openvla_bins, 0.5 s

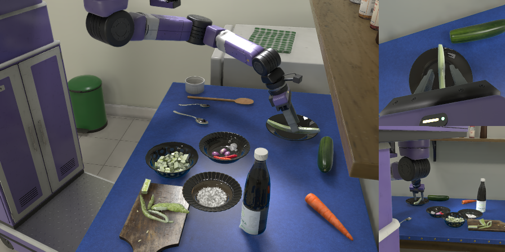R 385 -6 1385, 47 81 35, -27 50 -82, 48. Camera 775, -1 -85 -53

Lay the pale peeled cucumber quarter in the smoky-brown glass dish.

125 118 123 128 128 128 112
